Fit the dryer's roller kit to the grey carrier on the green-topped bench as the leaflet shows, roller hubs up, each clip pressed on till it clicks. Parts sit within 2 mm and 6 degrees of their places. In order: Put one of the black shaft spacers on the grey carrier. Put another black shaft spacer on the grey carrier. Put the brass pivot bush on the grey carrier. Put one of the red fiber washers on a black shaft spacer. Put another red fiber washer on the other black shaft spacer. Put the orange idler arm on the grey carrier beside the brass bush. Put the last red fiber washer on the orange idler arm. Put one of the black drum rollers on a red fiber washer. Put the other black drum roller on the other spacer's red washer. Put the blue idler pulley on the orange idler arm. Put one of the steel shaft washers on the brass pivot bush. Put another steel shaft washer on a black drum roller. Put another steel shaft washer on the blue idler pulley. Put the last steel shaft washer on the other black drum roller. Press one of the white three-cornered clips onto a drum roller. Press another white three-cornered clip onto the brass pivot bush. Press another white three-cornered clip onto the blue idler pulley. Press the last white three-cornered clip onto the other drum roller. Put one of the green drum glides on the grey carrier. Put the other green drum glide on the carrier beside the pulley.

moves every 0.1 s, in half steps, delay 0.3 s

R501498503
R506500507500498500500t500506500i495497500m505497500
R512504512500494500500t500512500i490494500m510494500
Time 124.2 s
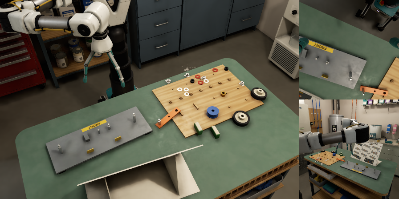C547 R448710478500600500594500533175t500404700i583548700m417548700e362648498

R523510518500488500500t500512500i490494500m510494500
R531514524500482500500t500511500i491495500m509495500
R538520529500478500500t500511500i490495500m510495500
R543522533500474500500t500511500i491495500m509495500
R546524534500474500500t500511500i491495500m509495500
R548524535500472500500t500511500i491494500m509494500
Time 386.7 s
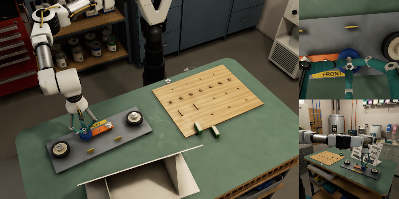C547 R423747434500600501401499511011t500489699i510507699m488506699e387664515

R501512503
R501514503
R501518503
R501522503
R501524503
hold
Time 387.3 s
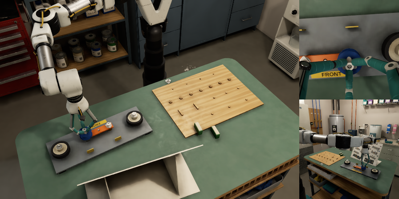C547 R423748434499600500400499509011t500489698i510506699m489507699e387664515

R500516500t500509497i487492495m514491495
R499508502
R499500502
R501492503
R501488503
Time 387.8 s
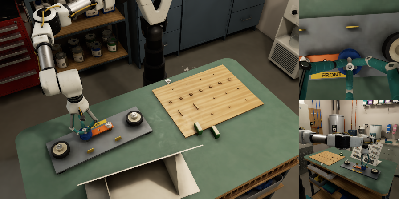C547 R423749434499600500400499509011t500490698i510507698m489507698e388664514

R501488503
hold
hold
hold
hold
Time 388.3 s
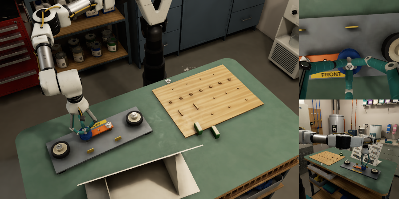C547 R423748434499600501400499509011t500490698i510506698m488507699e387664515

hold
R500496504
R499498506
hold
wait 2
R503496504
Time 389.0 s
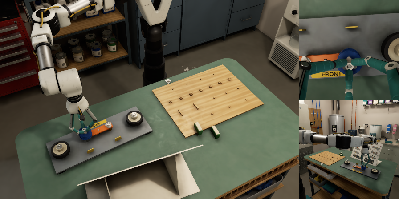C547 R423748434499600501400499509011t500489698i510506698m488507699e387664515

Ri487493495m516492494
hold
Rt500507497i490495496m512494495
Rt500502499i496498499m504498499
Rt500499500i501500500m499500500
Rt500499500m499500500
Rt500498500i501501500m498501500
Rt500498500i502501500m498501500
Rt500495500i504503500m496502500
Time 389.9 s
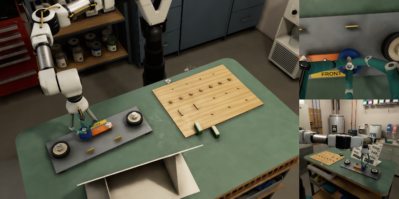C547 R423748434499600501400499509013t500488698i511507699m488507699e387664515

Rt500494501i504502500
Ri504502500
hold
Rt500499500
R501496503t500499500
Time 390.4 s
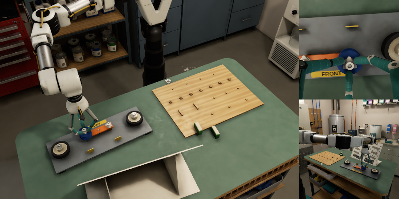C547 R423748434499600501400499509024t500482699i516509699m483510699e387664515

R503492504
R505476507
R512460516
R534456537500502500500
R560462561500506500500
R582474583500508500500
R595484597500510500500
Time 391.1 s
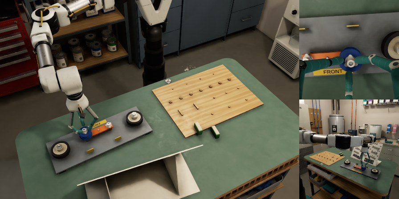C547 R424744436499600501400499509027t500480699i518510699m483510699e386663516

R600490604501510498500
R603492606501510498500
R603494606501510498500
R605496607501510498500
R605498607503508499500e511496485
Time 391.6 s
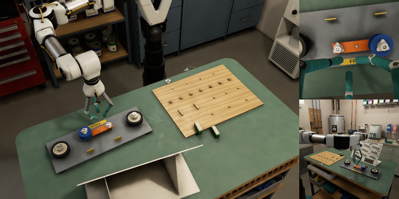C547 R440741451499600500401499514027t500480699i518510699m483510699e383663519

R605498607503508499500
R605498607501510498500
R605498607501510498500
R602498608501510498500
R603496606501510498500e546502455
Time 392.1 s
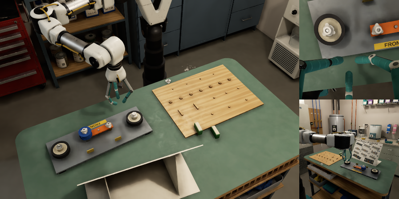C547 R461740471499600500402499521027t500480699i518510699m483510699e385663517

R603496606500510500500e558496446
R603498606500510500500e570498441
R603498606500510500500e579502437
R603498606501510498500e588508437
R602500608501510498500e602510436
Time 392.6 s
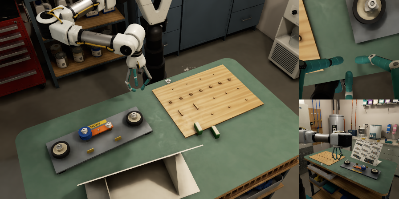C547 R483740494500600500404500528027t500480699i518510699m483510699e397663506

R603502606501508498500e616510437
R603512606501508498500e630514440
R600522604501508498500e633518446
R588538593501510498500e624526459
R573548578
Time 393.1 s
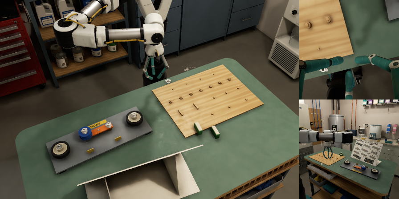C547 R504741514500600500406500534027t500480699i518510699m483510699e419664491

R549554555501506498500
R531552536
R514538519
hold
R503508504500500500500
